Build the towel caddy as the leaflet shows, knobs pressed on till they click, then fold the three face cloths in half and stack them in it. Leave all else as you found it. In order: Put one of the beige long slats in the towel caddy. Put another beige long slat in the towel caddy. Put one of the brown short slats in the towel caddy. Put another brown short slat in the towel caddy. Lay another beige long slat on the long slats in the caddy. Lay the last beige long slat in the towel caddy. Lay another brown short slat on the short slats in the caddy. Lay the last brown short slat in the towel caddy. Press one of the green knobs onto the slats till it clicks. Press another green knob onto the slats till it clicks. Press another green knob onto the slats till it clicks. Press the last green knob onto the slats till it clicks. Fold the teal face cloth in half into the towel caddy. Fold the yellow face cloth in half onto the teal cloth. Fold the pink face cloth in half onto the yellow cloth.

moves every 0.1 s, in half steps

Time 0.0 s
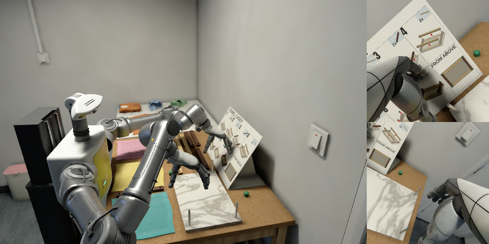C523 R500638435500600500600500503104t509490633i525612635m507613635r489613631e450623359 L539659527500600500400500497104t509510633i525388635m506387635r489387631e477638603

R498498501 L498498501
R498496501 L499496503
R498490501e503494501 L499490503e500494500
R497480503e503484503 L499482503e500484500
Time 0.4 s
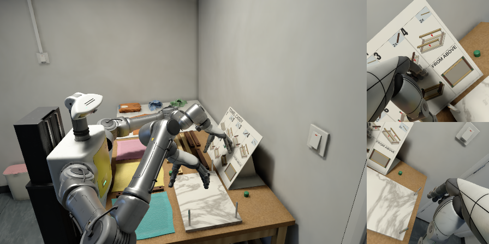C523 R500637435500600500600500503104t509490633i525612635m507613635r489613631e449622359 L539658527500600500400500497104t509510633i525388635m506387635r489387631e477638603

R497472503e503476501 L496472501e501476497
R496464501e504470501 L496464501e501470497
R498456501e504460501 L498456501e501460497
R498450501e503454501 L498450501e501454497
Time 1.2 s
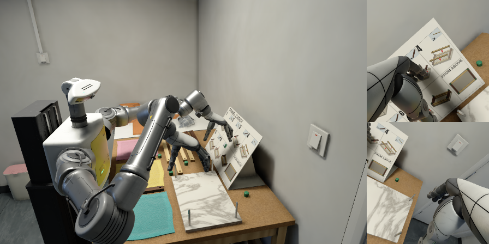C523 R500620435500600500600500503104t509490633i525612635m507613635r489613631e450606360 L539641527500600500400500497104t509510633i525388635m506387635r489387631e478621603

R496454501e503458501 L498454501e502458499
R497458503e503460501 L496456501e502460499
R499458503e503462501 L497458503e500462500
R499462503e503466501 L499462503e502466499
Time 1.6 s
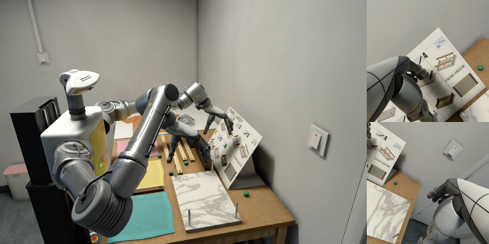C523 R500610435500600500600500503104t509490633i525612635m507613635r489613631e450597360 L539631527500600500400500497104t509510633i525388635m506387635r489387631e478612603

R496462501e504468501 L498462501e501466497
R496456501e504462501 L498458501e501462497
R498452501e503456501 L496452501e502456499
R499454503e503456501 L496454501e500456500
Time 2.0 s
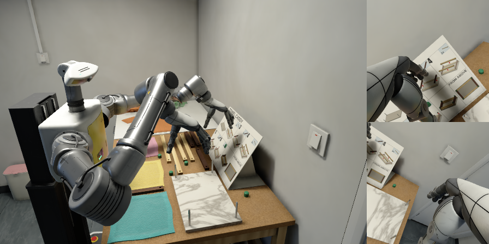C523 R500603435500600500600500503104t509490633i525612635m507613635r489613631e450589360 L539624527500600500400500497104t509510633i525388635m506387635r489387631e478604603

R497456503e503460501 L496456501e502458499
R496460501e503464501 L499462503e501464497
R498458501e503464501 L499458503e501464497
R498460501e504466501 L498460501e501464497
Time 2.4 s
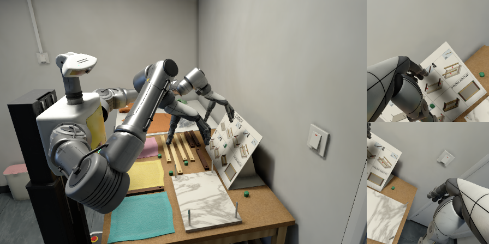C523 R500593435500600500600500503104t509490633i525612635m507613635r489613631e450580360 L539614527500600500400500497104t509510633i525388635m506387635r489387631e478596603

R497458503e505462502 L496456501e501460497
R497458503e503460501 L496458501e502460499
R496458501e503462501 L499460503e501462497
R498458501e503462501 L499460503e501462497
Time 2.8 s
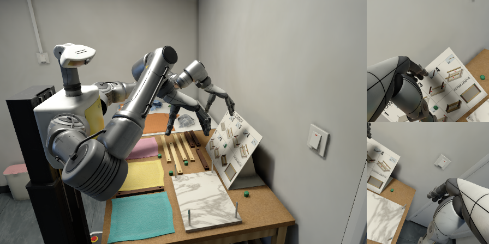C523 R500586435500600500600500503104t509490633i525612635m507613635r489613631e450572360 L539607527500600500400500497104t509510633i525388635m506387635r489387631e478587603

R498456501e503460501 L498456501e501460497
R497458503e503460503 L496456501e501460497
R497460503e505466502 L496460501e501464497
R496460501e505466502 L497460503e501464497
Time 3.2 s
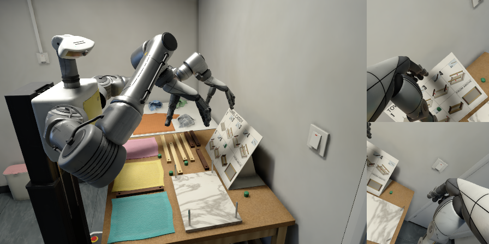C523 R500578435500600500600500503104t509490633i525612635m507613635r489613631e450563360 L539599527500600500400500497104t509510633i525388635m506387635r489387631e478579603

R498456501e503460501 L499456503e501460497
R498456501e503458501 L498456501e501460497
R496454501e505458502 L496456501e501458497
R497456503e503458501 L496458501e500458500
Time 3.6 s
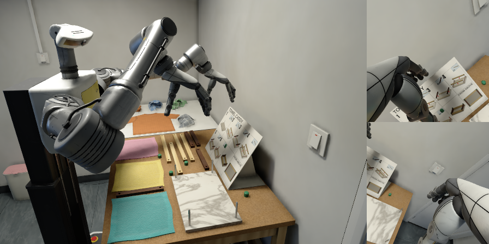C523 R500569435500600500600500503104t509490633i525612635m507613635r489613631e450555360 L539590527500600500400500497104t509510633i525388635m506387635r489387631e478570603

R497464503e503464501 L497464503e500464500
R497472503e502472499 L497472503e502472499
R498480501e503482501 L498480501e501482497
R498490501 L498490501
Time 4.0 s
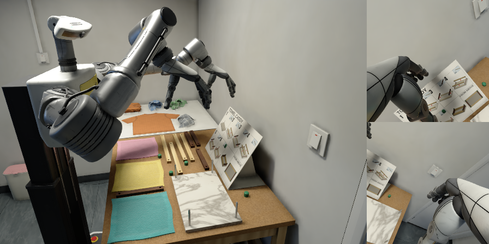C523 R500563435500600500600500503104t509490633i525612635m507613635r489613631e449548359 L539584527500600500400500497104t509510633i525388635m506387635r489387631e477564603

hold
hold
hold
hold
L491504510t500497501i500503501m500503500r500503500
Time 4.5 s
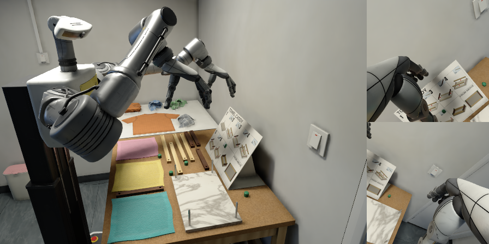C523 R500563435500600500600500503104t509490633i525612635m507613635r489613631e449548359 L539584527500600500400500497104t509510633i525388635m506387635r489387631e477563603

L486514520500498500500t501494501i500506501m500506500r500506500
L479524531t501491500i500509500m500509500r500509500
L473532539500496500500t502490500i500510500m500510500r500510500
L467540550500496500500t502491499i500509499m500511500r500511500
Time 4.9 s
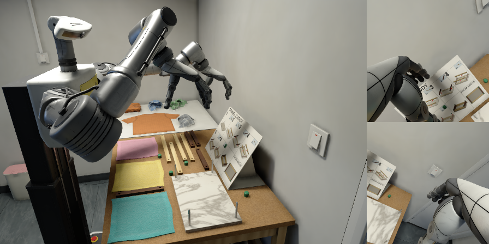C523 R500563435500600500600500503104t509490633i525612635m507613635r489613631e449548359 L536588531500600500400500496090t510502634i525396636m506395635r489395631e474567609

L462548556500496500500t502491500i500510500m500511500r500511500
L460552561500494500500t502490500i500510500m500511500r500511500
L458554561500494500500t502489500i500511500m500511500r500511500
L459554563500494500500t502489500i500511500m500511500r500511500
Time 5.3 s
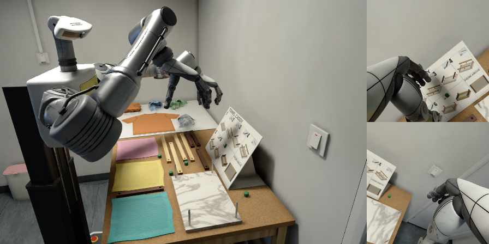C523 R500563435500600500600500503104t509490633i525612635m507613635r489613631e449548359 L529598543501600500400501492065t512490634i525409636m506409635r489409631e464573620

L459556563501494502500t502489500i500511500m500511500r500511500
L459556563501494502500t501491501i500511500m500511500r500511500
L458556561500494500500t501491501i500505500m500505500r500505500e435516550
L456556562t500498500i500505500m500505500r500505500
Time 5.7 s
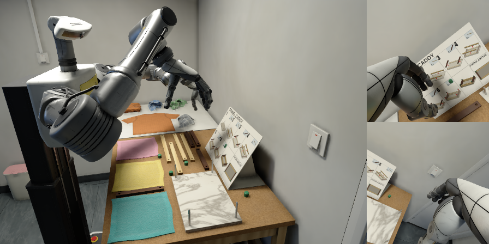C523 R500563435500600500600500503104t509490633i525612635m507613635r489613631e449548359 L521610555501600500401501488039t514477634i525423636m506423635r489423631e452578631

L456556562500496500500t501497500i500503500m500503500
L458556561501494502500t500496499m500501500
L460556561501492502500t501485497i499507498m500503499
L459560559500494500500t500498500i500501500m500501500
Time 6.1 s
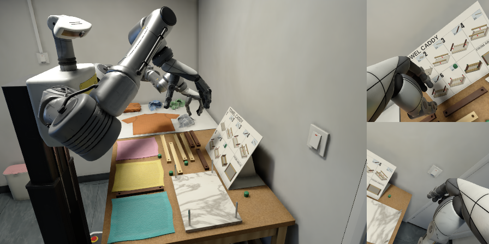C523 R500563435500600500600500503104t509490633i525612635m507613635r489613631e449548359 L512622568500600500401500484030t515472634i525427635m506426635r489426631e437580641

L460564554500494500500t500495499i500504499m500503499
L461566552500494500500t499506501i501497501m500500501
L462568549
L463572547500498500500
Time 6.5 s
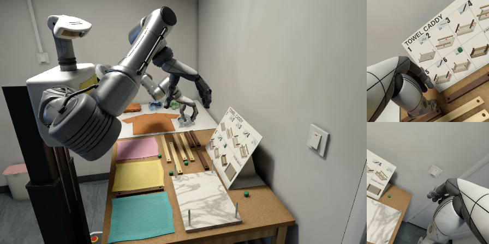C523 R500563435500600500600500503104t509490633i525612635m507613635r489613631e449548359 L504637581500600500402500480026t515470634i525428635m506427636r489426631e423582646

L467574544i500499500e452508513
L468576541
L468578537
L470582534
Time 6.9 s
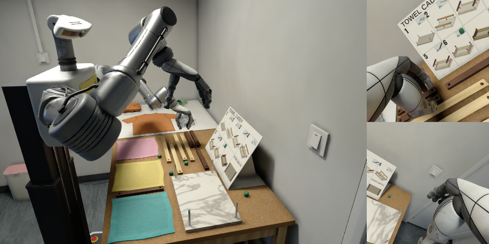C523 R500563435500600500600500503104t509490633i525612635m507613635r489613631e449548359 L497653589500600500402500480028t515471634i525427635m506427636r489426631e412585649

L472580529
L473576526
L474570524
L480558522e482522498
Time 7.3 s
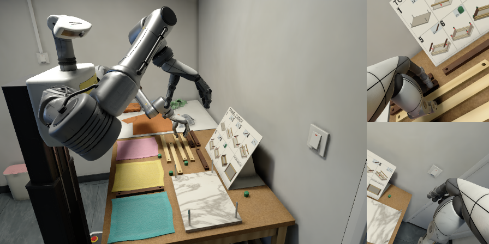C523 R500563436500600500600500503104t509490633i525612635m507613635r489613631e449548359 L492670595500600500402500480028t515471634i525427635m506427636r489426631e405591648

L483546519
L488534513
L490522508
L495510504
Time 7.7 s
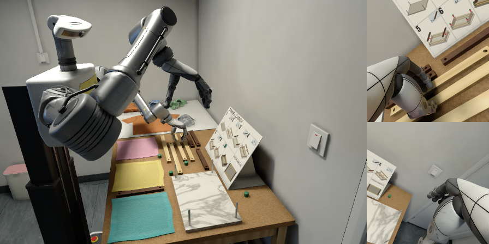C523 R500563436500600500600500503104t509490633i525612635m507613635r489613631e449548359 L490678598500600500402500480028t515471634i525427635m506427636r489426631e403594648

hold
L497498499
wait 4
L497496499
hold
